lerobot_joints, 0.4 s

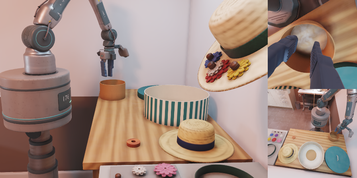R joints -55 32 122 -1 26 86, 288 370 140, 0 0 -100, 51 86 0, 32. Torso joints 218. Base. Camera 734 -1193 467, -17 95 -25, 98 18 1
{"j1.pos": -55.3, "j2.pos": 31.8, "j3.pos": 121.8, "j4.pos": -0.6, "j5.pos": 26.3, "j6.pos": 86.3, "grip.pos": 36, "t1.pos": 218.0, "forward.pos": 0.0, "left.pos": 0.0, "turn_left.pos": 0.0}

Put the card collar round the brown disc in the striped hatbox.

{"j1.pos": -51.4, "j2.pos": 29.1, "j3.pos": 130.9, "j4.pos": -0.8, "j5.pos": 20.0, "j6.pos": 82.6, "grip.pos": 36, "t1.pos": 218.0, "forward.pos": 0.0, "left.pos": 0.0, "turn_left.pos": 0.0}
